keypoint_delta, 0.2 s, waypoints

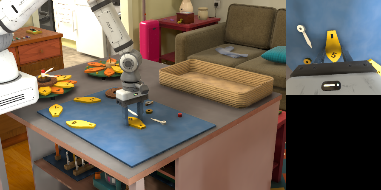R -50 603 1312, 0 100 0, -81 0 -59, 52. Base. Camera 625, -1 36 93, 100 2 0

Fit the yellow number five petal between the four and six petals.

R499488501493500495509500506 B500500500
